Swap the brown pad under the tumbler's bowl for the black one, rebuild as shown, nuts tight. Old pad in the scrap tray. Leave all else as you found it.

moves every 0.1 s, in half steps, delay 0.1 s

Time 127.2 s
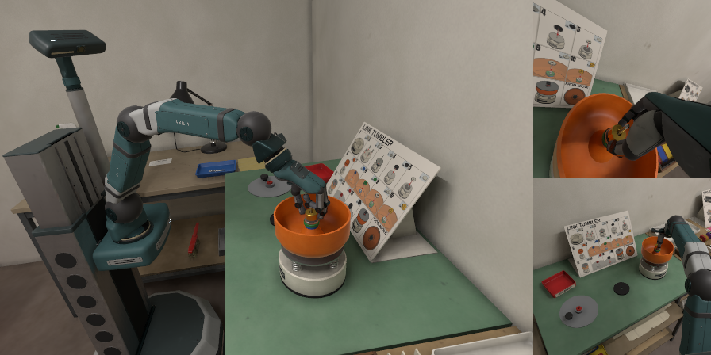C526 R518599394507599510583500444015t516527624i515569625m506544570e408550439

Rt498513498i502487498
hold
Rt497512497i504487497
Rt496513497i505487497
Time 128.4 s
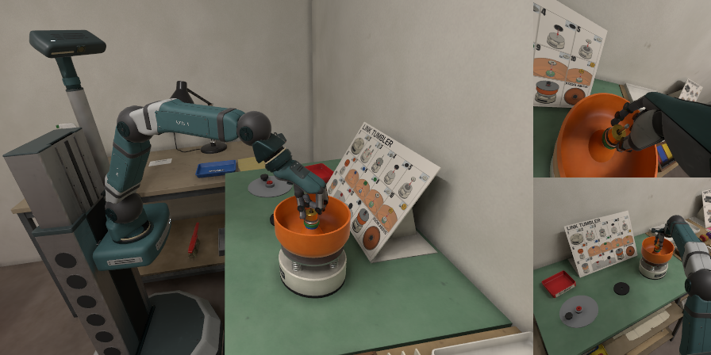C526 R518599394507599510583500444004t498534625i531562626m506544570e408550439

Rt500496500i500505500
Rt507492500i493508500
Rt515491500i486509500
Rt517492500i484506500
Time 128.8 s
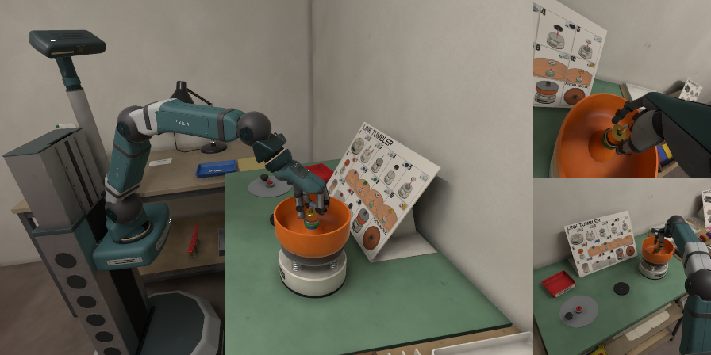C526 R518599394507599510583500444014t504528625i525569626m506544570e408550439

Rt513498500i489500500
Rt506506499i495493499
Rt502513498i500486498
Rt501515497i502486497
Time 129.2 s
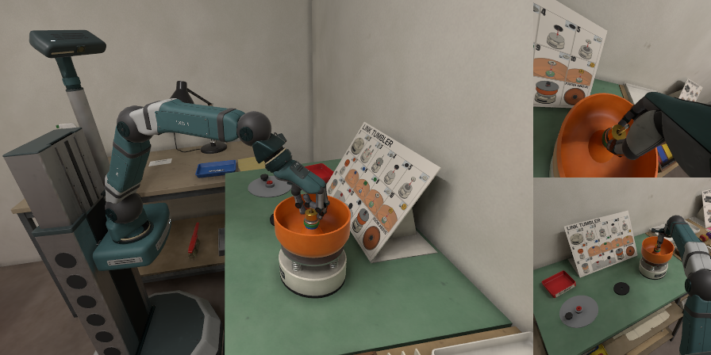C526 R518599394507599510583500444014t516528625i515568625m506544570e408550439

Rt497512497i502487497
Rt496512497i503487497
Rt495513497i504487497
Rt495514497i505486496
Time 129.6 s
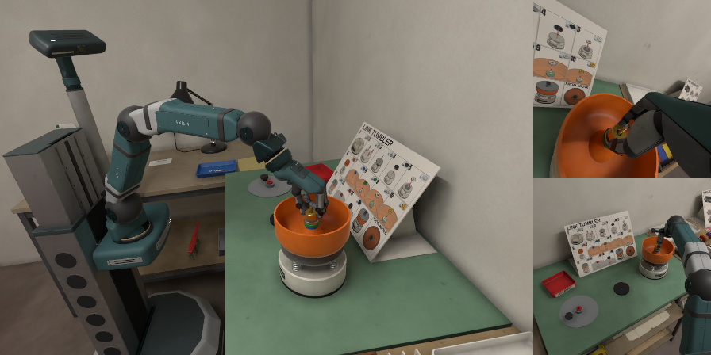C526 R518599394507599510583500444013t513529625i517567626m506544570e408550439

Rt496515497i506486496
Rt497516497i505485496
Rt498517498i503485496
Ri501485496
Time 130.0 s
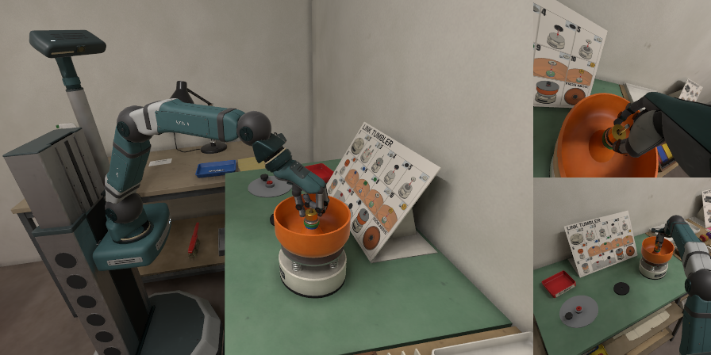C526 R518599394507599510583500444007t504532625i526564625m506544570e408550439

Rt502515498i499486496
Rt496501500i504499500
Rt494498500i504502500
Rt497496500i502504500
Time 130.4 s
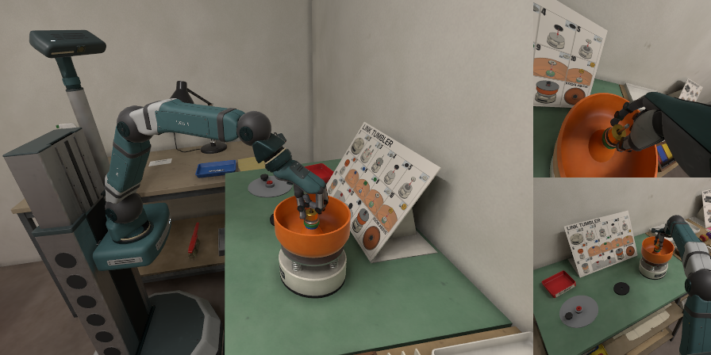C526 R518599394507599510583500444004t498534625i532562625m506544570e408550439

Rt504493500i496507500
Rt512491500i488509500
Rt517492500i483508500
Rt515496500i487503500
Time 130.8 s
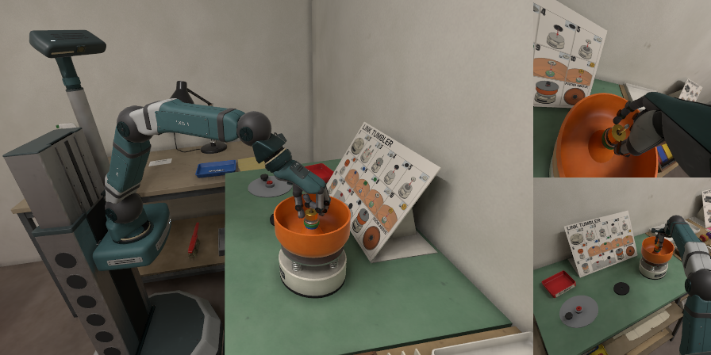C526 R518599394507599510583500444017t508526625i522571625m506544570e408550439

Rt509503499i493496499
Rt503511498i499488499
Rt501515497i501485498
Rt498513497
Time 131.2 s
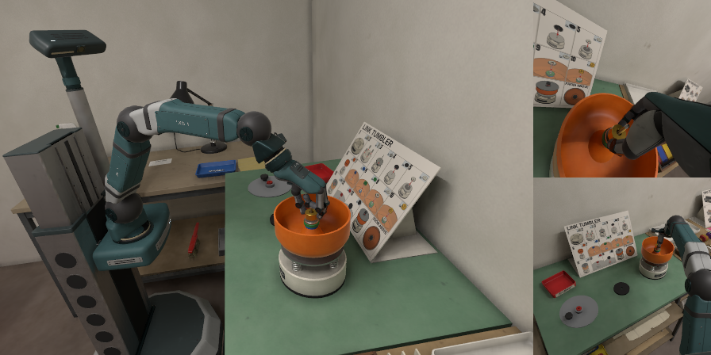C526 R518599394507599510583500444013t516528624i515568626m506544570e408550439

Rt497512497i503487497
Rt496512497i504487496
Rt496513497i505486496
Rt496515497i505486496
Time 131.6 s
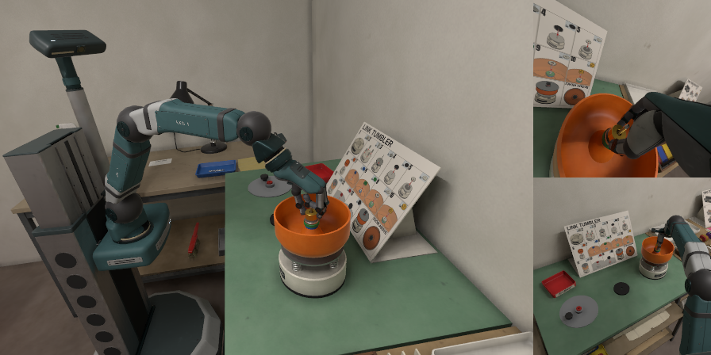C526 R518599394507599510583500444013t512528624i518567625m506544570e408550439

Rt496516498i505486497
Rt497517498i504485496
Rt499517498i502485496
Rt501516498i499485496
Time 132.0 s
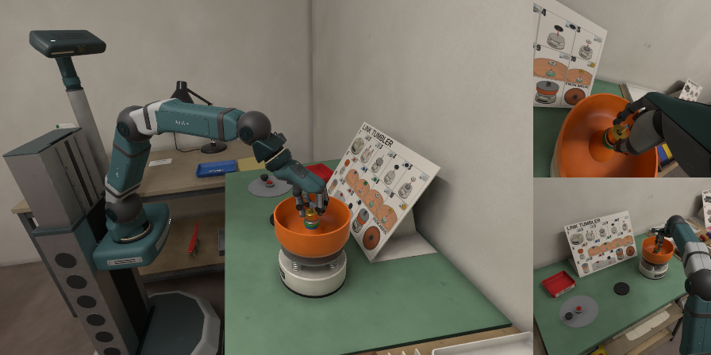C526 R518599394507599510583500444006t503533625i528563625m506544570e408550439

Rt496502500i503498500
Rt495499500i504501500
Rt496497500i504502500
Rt501495500i499505500
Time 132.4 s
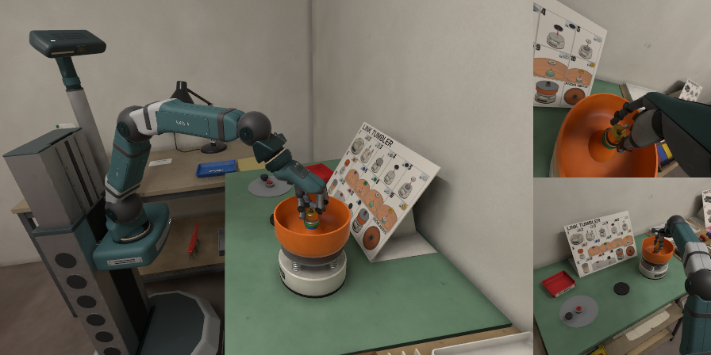C526 R518599394507599510583500444005t497533625i532562625m506544570e408550439

Rt509491500i491508500
Rt516491500i484509500
Rt517493500i485506500
Rt511500499i490499499
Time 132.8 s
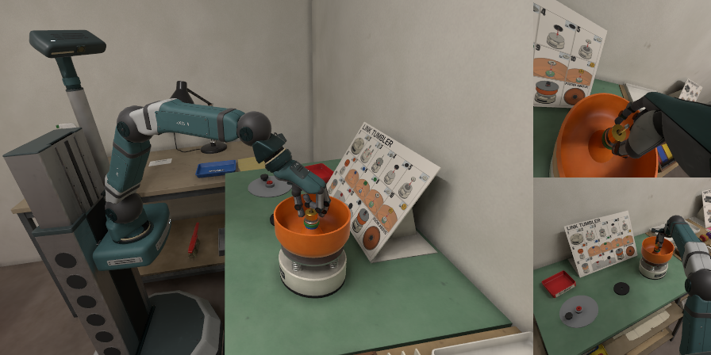C526 R518599394507599510583500444019t511525625i518572626m506544570e408550439

Rt505508499i497491499
Rt502514498i501486498
Rt498513497i502486497
Rt497512497
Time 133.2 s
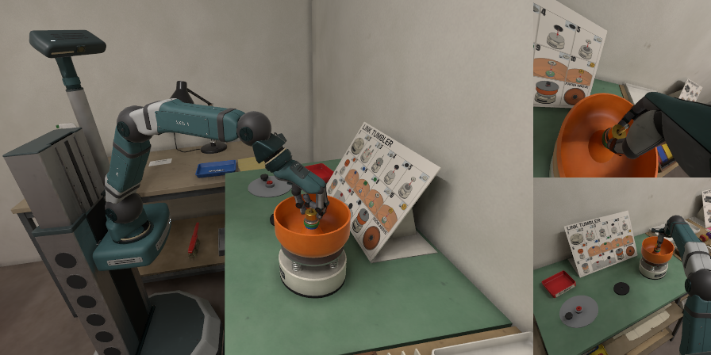C526 R518599394507599510583500444013t516528625i515568625m506544570e408550439

Rt496512497i503487497
Rt496513497i504487497
Rt495514497i505486496
Rt495515497i505485496
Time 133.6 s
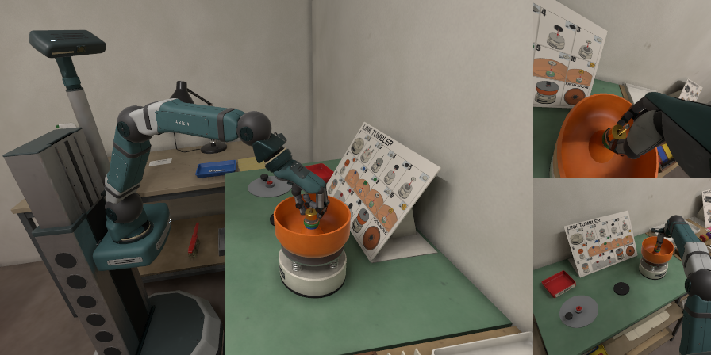C526 R518599394507599510583500444012t511529625i519567626m506544570e408550439

Rt496516498i504485497
Rt498517498i503484496
hold
Rt496503500i504496500
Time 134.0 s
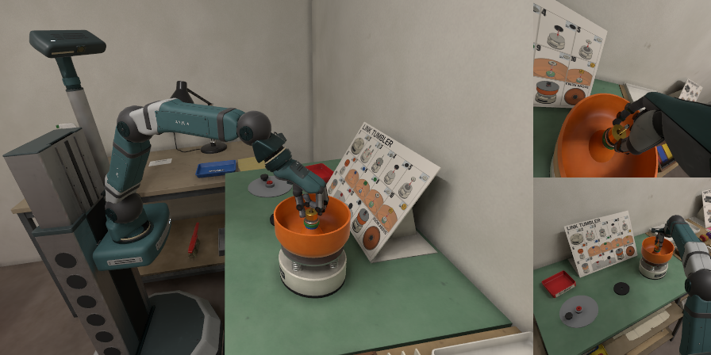C526 R518599394507599510583500444005t502534625i528562626m506544570e408550439

Rt496500500i504500500
Rt495498500i504502500
Rt498497500i501504500
Rt505493500i494507500
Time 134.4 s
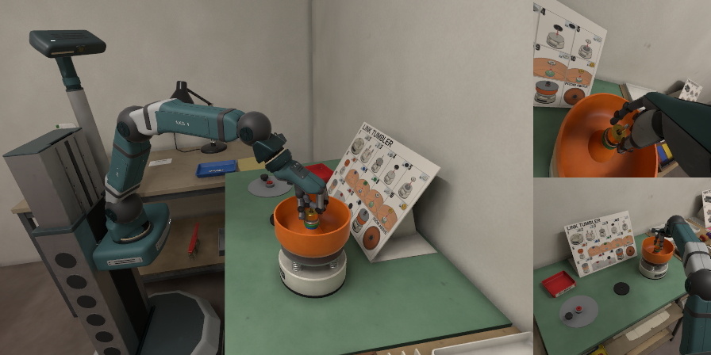C526 R518600394507599510583500444007t497532625i533564626m506544570e408550439

Rt514491500i487508500
Rt518492500i483507500
Rt514497499i488502499
Rt507505499i494494499
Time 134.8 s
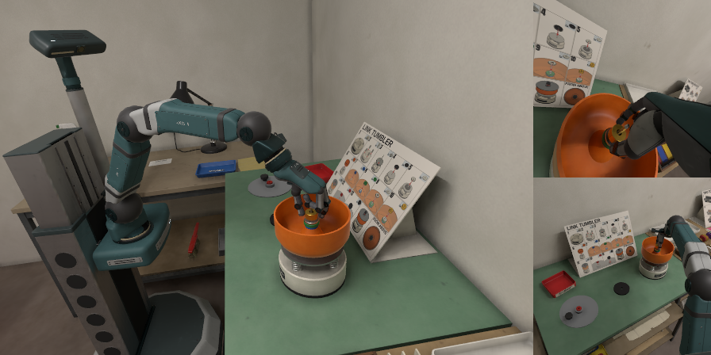C526 R518599394507599510583500444019t514524625i516572626m506544570e408550439

Rt503512498i500487498
Rt501514497i502485497
Rt497513497
Ri503487497
Rt496513497i504487497
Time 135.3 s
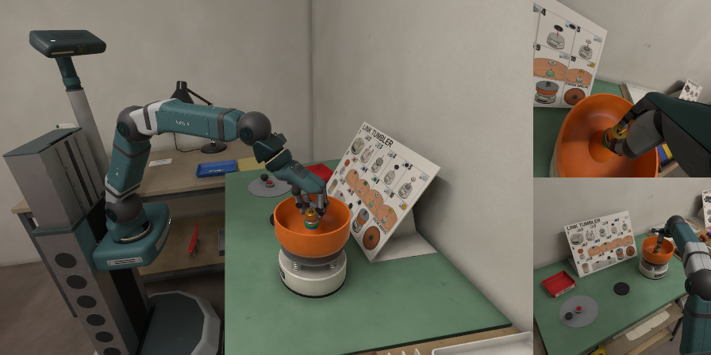C526 R518599394507599510583500444013t515528625i515568625m506544570e408550439

Rt496514497i505486496
Rt496515497i505486496
Rt496516497i504485496
Rt497517498i503485497
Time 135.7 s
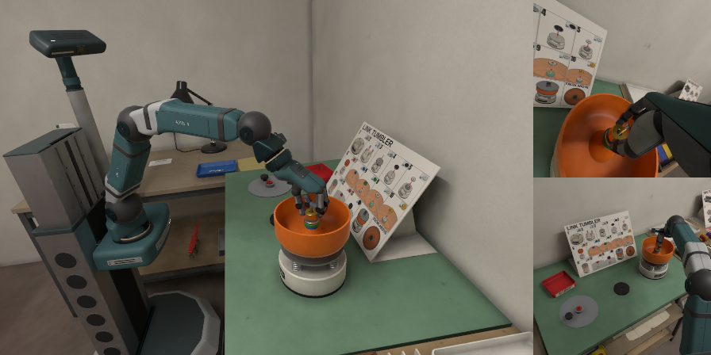C526 R518599394507599510583500444011t509529625i522566625m506544570e408550439

Rt498517498i501484496
hold
Rt496502500i504498500
Rt495498500i505501500
